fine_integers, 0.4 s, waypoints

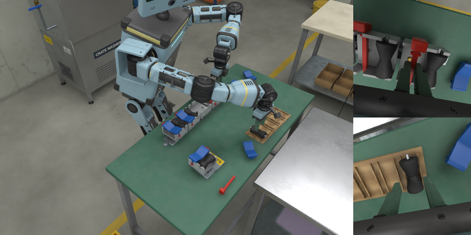R 633 -153 78, 0 0 -100, -40 -92 0, 42. L 356 71 106, 0 -1 -100, 35 94 -1, 9. Base. Camera 639 -1271 1150, -27 67 -69, 93 36 -3
63273,-15282,7753,30748,-6349,-7,4165,35604,7122,10614,5526,30858,-148,865,0,0,0

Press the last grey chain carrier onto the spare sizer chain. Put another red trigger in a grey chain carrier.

63324,-15312,7263,30733,-6362,30,4165,35590,7113,10206,5492,30870,-141,0,-1,0,-1
